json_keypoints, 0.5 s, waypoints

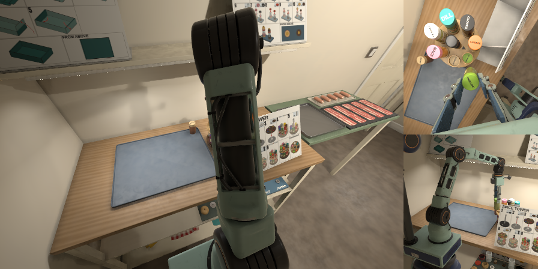R 522 -185 1136, -1 0 -100, -76 -64 1, 42. Base. Head -20 43. Camera -2 106 1577, 69 -25 -68, -35 -94 0
{"arm": {"points": [522.9, -184.4, 1256.4, 545.6, -164.7, 1136.2, 498.1, -204.7, 1136.7]}, "base": [0.0, 0.0, 0.000], "head": [-0.353, 0.745]}

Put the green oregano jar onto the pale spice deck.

{"arm": {"points": [551.3, -221.5, 1241.4, 571.1, -204.8, 1121.3, 530.3, -239.2, 1121.6]}, "base": [0.0, -0.2, 0.000], "head": [-0.352, 0.745]}
